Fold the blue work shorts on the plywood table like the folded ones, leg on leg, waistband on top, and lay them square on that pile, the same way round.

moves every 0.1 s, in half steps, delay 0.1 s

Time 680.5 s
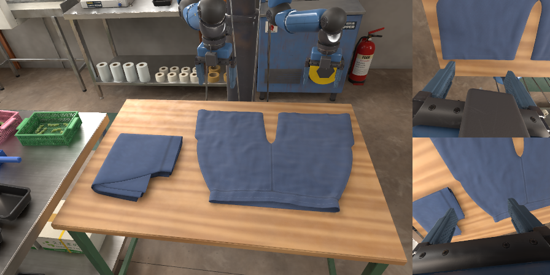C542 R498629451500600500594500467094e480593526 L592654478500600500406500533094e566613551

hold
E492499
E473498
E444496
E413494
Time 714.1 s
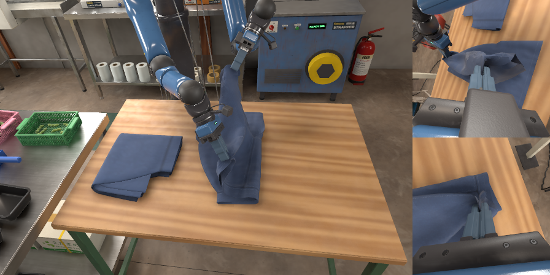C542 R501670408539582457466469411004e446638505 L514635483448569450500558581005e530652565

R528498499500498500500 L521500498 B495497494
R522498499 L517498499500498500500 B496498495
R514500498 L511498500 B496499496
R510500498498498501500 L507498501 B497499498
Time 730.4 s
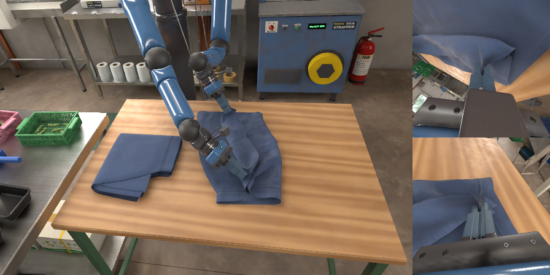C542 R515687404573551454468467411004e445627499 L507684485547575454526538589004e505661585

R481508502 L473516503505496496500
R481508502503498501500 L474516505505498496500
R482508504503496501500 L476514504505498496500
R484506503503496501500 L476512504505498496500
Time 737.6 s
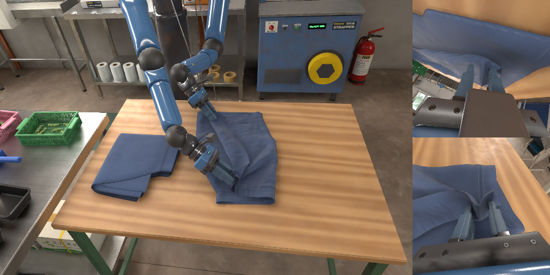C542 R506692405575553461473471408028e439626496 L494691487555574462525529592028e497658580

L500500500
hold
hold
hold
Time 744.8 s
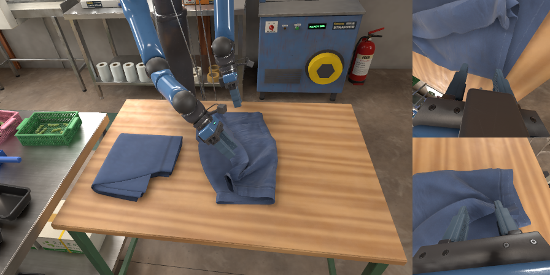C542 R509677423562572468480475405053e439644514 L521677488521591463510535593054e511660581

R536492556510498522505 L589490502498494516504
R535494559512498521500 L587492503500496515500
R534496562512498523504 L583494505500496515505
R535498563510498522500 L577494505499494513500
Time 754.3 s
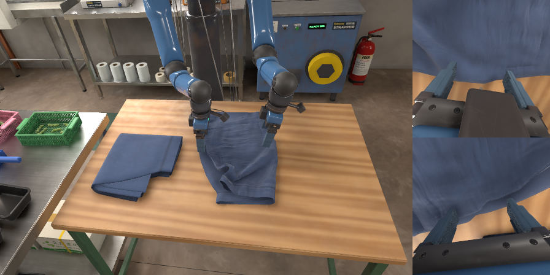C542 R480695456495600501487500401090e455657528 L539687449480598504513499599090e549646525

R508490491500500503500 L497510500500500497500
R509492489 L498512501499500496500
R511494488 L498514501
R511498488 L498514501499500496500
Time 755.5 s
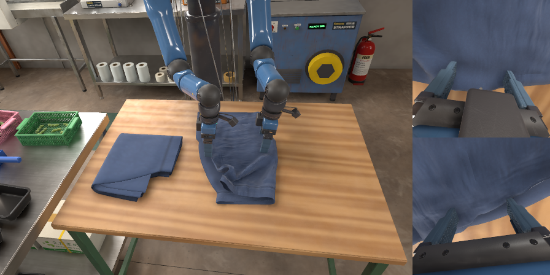C542 R487695449493600501487500401090e460652521 L538695449486599502513500599090e547648527

hold
L500500500
hold
hold
L500500500
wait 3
L500500500
hold
hold
R501502502 L500500500
hold
hold
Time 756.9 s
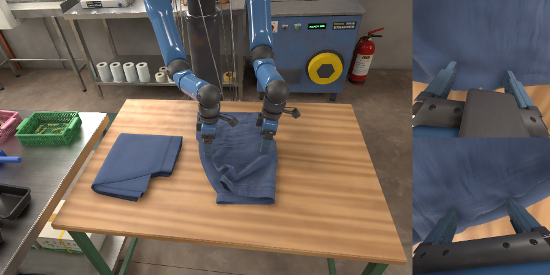C542 R487696449493600501487500401090e460652521 L538695449486599502513500599090e547648527

R498500501 L500500500
hold
R498502501501500502500
R500502500 L500500500
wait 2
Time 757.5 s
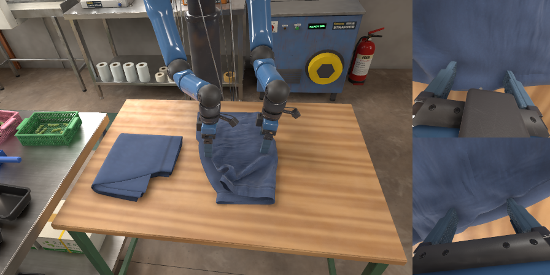C542 R487696449493600501487500401090e460652521 L538695449486599502513500599090e547648527

hold
R498504501
R498508501
R498506504
R498502507
R498500510 L500500500
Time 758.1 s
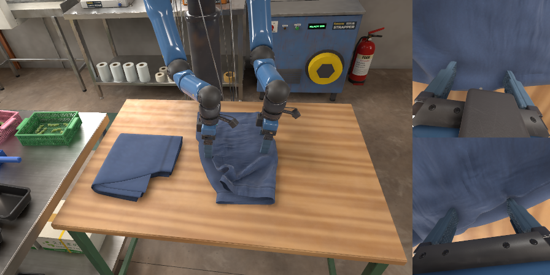C542 R487697450493600501487500401090e460652521 L538695449486599502513500599090e547648527

R496500514
R496498517
R496498517
R497500515
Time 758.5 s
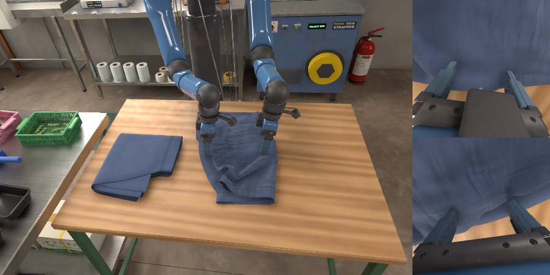C542 R486697452493600501487500401090e459654524 L538696449486599502513500599090e547648527

R496500514
R496500511
R498500510
hold
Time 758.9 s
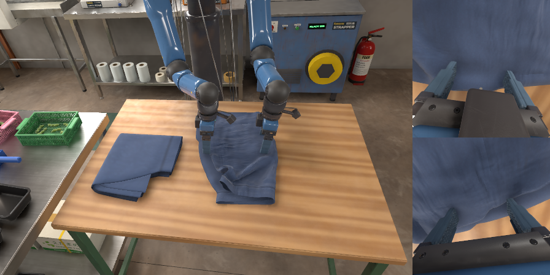C542 R485697455493600501487500401090e458655526 L538696449486599502513500599090e547648527

hold
hold
R495494497502500499495
R491490495502500499490
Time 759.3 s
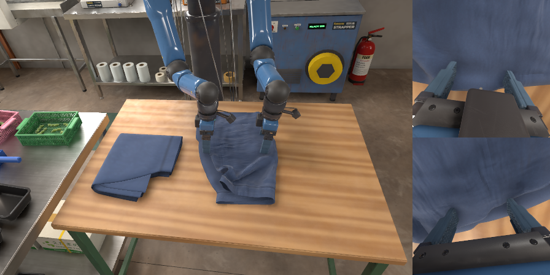C542 R485697456493600501487500401090e458656527 L538696449486599502513500599090e547648527

R492490491502500499490
R497494490502500499476
R499498490503500500500
R499502490503500500471
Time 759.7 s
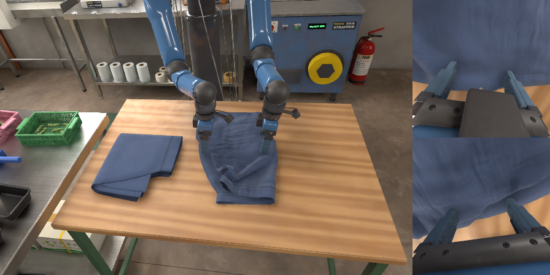C542 R484695454494600503487502401090e457655525 L538696449486599502513500599090e547648527

R498504491
R498506494502500499471
R499506496
R500504497
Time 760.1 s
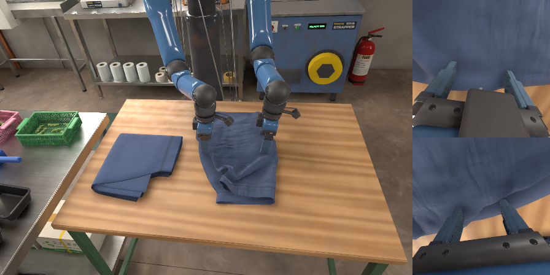C542 R483696452494600504487504401061e458653523 L538696449486599502513500599090e547648527

R500504500
hold
hold
hold
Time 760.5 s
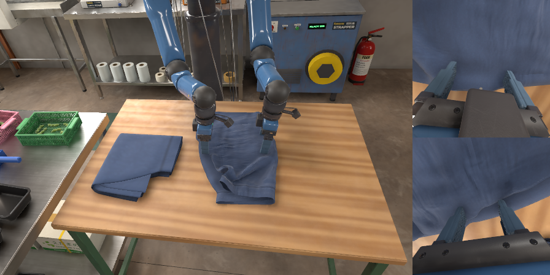C542 R483697452494600505487504401061e458653522 L538696449486599502513500599090e547648527

hold
R500502503500502503500
R500506503
R500506503
R501506502500500500497
R500508503500500500509
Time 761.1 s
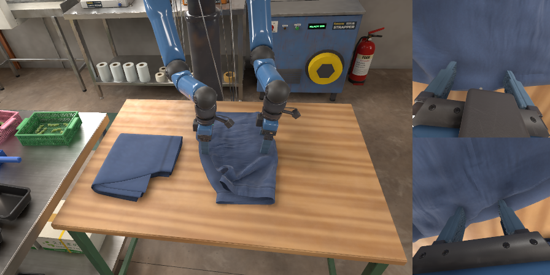C542 R484698452493600504486503401061e458653523 L538696449486599502513500599090e547648527

R500508503
hold
hold
hold
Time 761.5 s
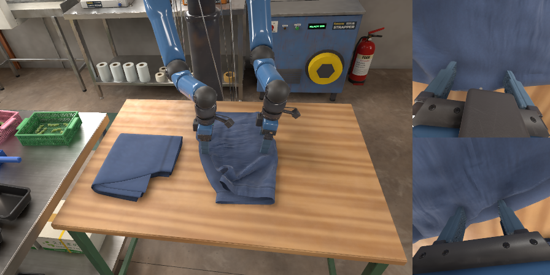C542 R484698452493600504486503401060e458654523 L538695449486599502513500599090e547648527

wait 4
R500506500503500500505
hold
hold
hold
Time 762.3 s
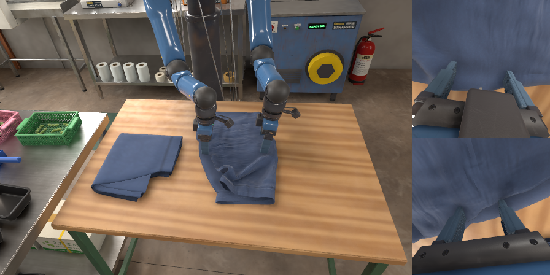C542 R484698452493600504486503401064e458653523 L538695449486599502513500599090e547648527

R498508501502498499505
R498508504502496499500
R497506505501494502505
R498506507501494502500
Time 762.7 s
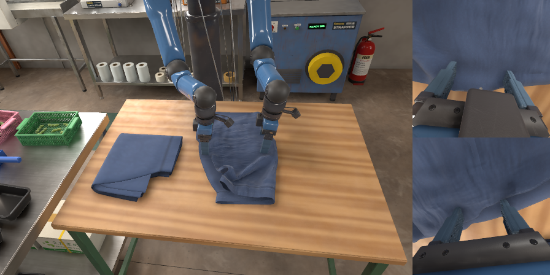C542 R484698453494600504488503401073e458654523 L538695449486599502513500599090e547648527

R498508507503494500505
R498508507503492500500
R497508505503492500504
R496508508503494500500
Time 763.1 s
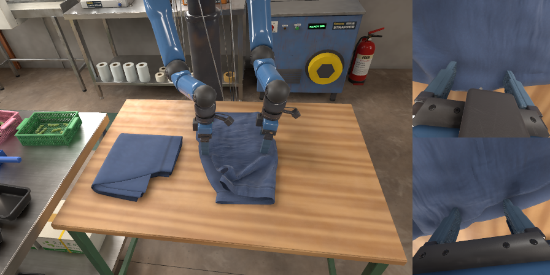C542 R483698454494600503493503400082e457654524 L538695449486599502513500599090e547648527

R496508508503494500505
R496508508504494502500
R496508508504494502504
R495506509506494500500
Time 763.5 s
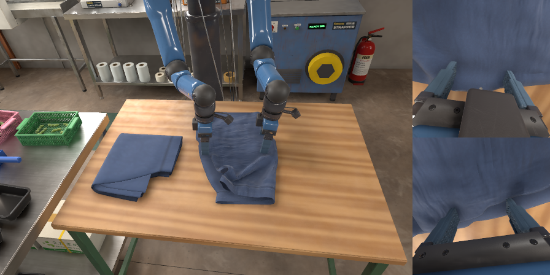C542 R483698455493600503497503400091e457655525 L538695449486599502513500599090e547648527

R496506508504494499500
R498508507
R498508507
hold
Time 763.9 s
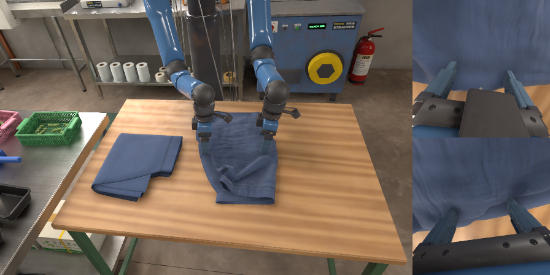C542 R482698456494600503500503400092e456656526 L538696449486599502513500599090e547648527

hold
R500506506504500502500
hold
R498504504503500500497
R497500505503502497508
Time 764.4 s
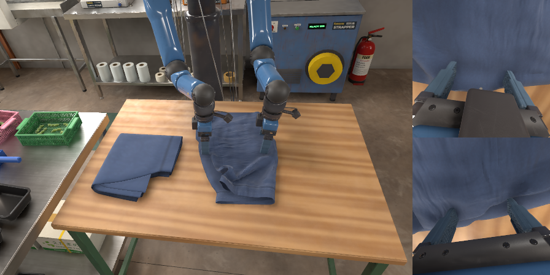C542 R482698456494600503500503400092e456656527 L538696449486599502513500599090e547648527

R498496501502504496490
R500496494500506497500
R502496490500508500490
R504498489498510501490
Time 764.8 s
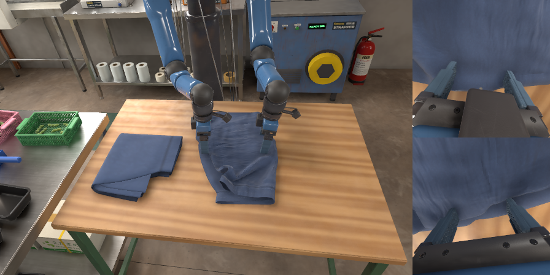C542 R482697456496600504497504400090e456656526 L538696449486599502513500599090e547648527

R504500489497510500490
R502502490497510500490
R502504493500508500490
R502506496500506500490
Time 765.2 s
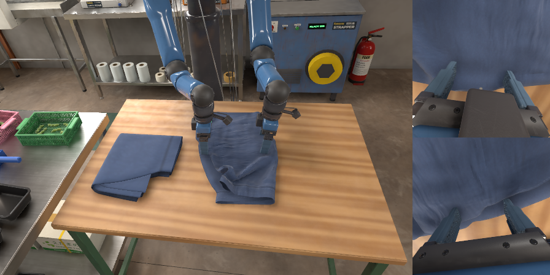C542 R483697453496600503490502401080e457655525 L538696449486599502513500599090e547648527

R500504497500502500490
R500504500500500500490
hold
R500502500
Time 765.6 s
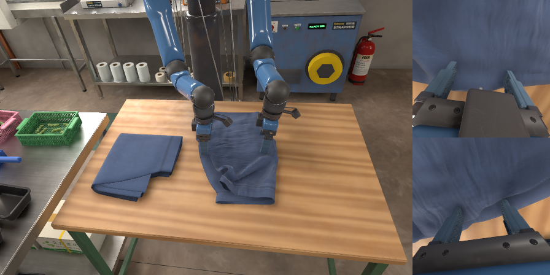C542 R483698453496600503487503401070e457654524 L538695449486599502513500599090e547648527

hold
hold
hold
hold
R500504500498500501500
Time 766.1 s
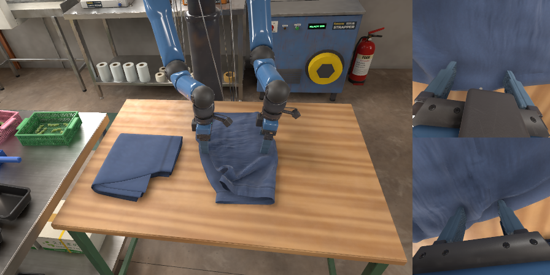C542 R483698453496600503487502401059e457654524 L538696449486599502513500599090e547648527

R500506497497500500500
hold
R499506498
R499508498
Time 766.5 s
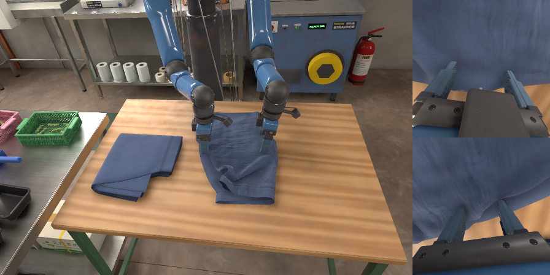C542 R483698452497600502487501401059e457655524 L538695449486599502513500599090e547648527

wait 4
R500506500498502501506
hold
R499508498
hold
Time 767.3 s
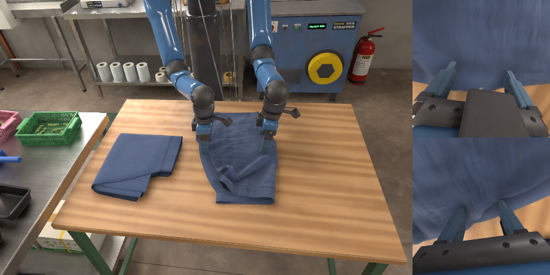C542 R483698452496600501486501401059e457655524 L538695449486599502513500599090e547648527

R498508501500500500504
R498508504500498500500
R498508507500494500505
R498508507500494500500
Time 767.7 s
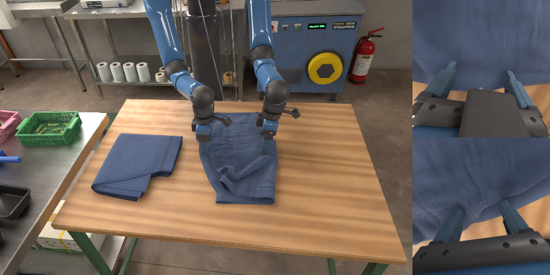C542 R483698452497600501487501401069e456655524 L538696449486599502513500599090e547648527

R498508510501494502505
R498508510501492502500
R498508510501492502505
R495508509500494500500
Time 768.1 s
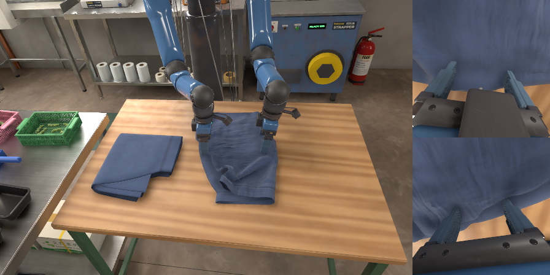C542 R483698453497600501492501400078e456655525 L538696449486599502513500599090e547648527

R495508509500494500505
R495508509501492502500
R495506509501492502505
R495506509500492503500
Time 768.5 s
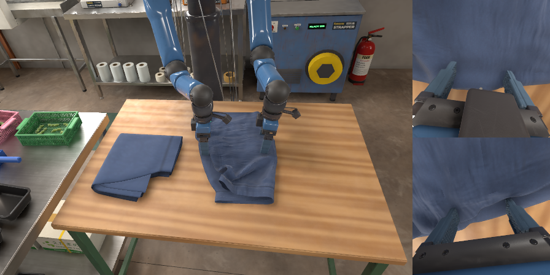C542 R483698454497600501496501400087e456656526 L538696449486599502513500599090e547648527

R496508508500494503500
R498508510500494500500
R498508510500496500500
hold
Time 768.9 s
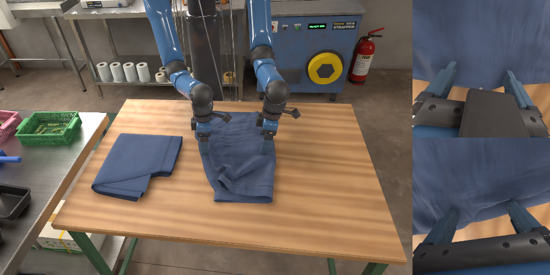C542 R482698456497600501500501400091e455656527 L538696449486599502513500599090e547648527

R497508505
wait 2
R498502504
R498496504498500501500 L498500501500500497500
R497488503498502501500 L498502501
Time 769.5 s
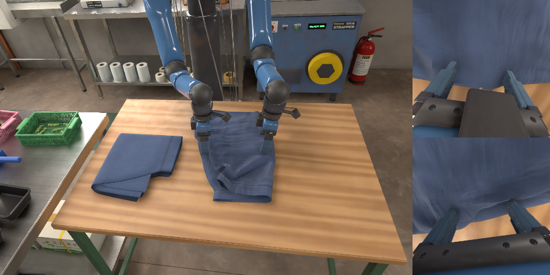C542 R482698456497600501500501400091e455657528 L538696449486599502513500599090e547648527

R498484501 L498502501500500497500
R503482500498502501497 L500502503499500496500
R507482499498504501500
R510486497500506500500 L498502501500498497500
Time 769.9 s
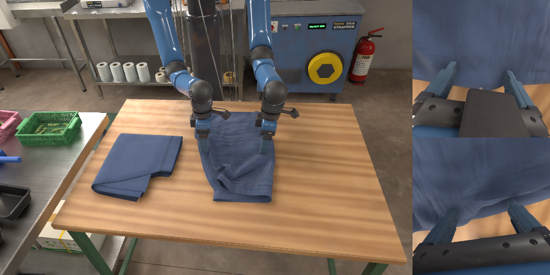C542 R482695457496600501499501400092e455657528 L538696449489599502513500599090e546648528

R513490494500508500500 L498502501500498497500
R515496496500508500500 L500502503499500496500
R516502497500508500500 L500502503
R516506497500508500500 L498502501500500497500
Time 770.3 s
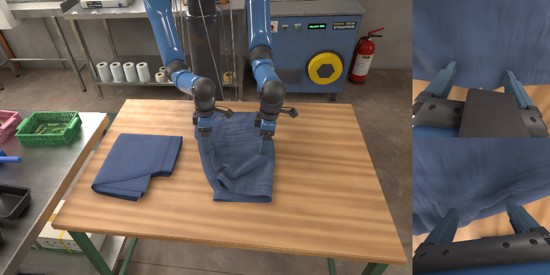C542 R485693456496600501493500400089e457655526 L538696450491600501513500599090e545648528

R512510498500506500503 L500502500499500496500
R507514499500504500500 L500502500
R504516499 L500502503500500497500
R503516500500502500500 L500502503500500497500
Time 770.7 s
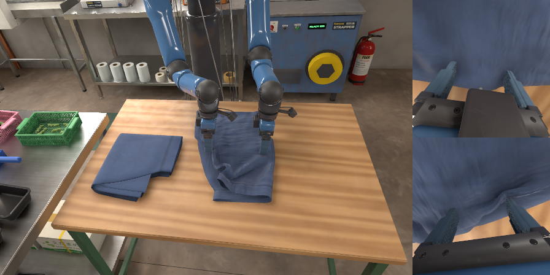C542 R487695455496600501489501401089e458655526 L538697450493600501513500599090e545649528

R503514500
hold
R500502500499500498497
R500502500500500500490
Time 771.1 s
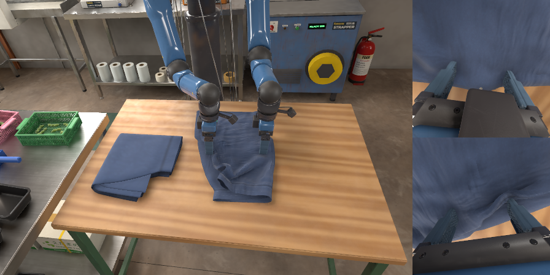C542 R488698455496600501488501401092e458655526 L538697450495600501513500599090e544649529

R500502500500500500490
R500502500500500500497
hold
R498502501500500500503
